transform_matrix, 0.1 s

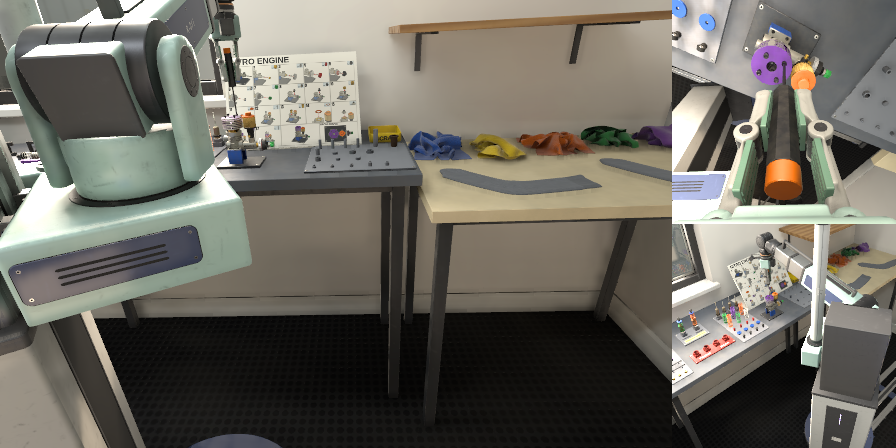R 302 532 1084, -1 0 -100, 100 -1 -1, 17. Base. Camera 68 -543 1161, 39 81 -44, 89 -45 -5
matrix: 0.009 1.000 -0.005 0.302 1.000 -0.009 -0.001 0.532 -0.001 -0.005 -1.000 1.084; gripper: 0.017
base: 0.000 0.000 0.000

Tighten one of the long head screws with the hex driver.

matrix: 0.009 1.000 -0.005 0.302 1.000 -0.009 -0.001 0.532 -0.001 -0.005 -1.000 1.088; gripper: 0.000
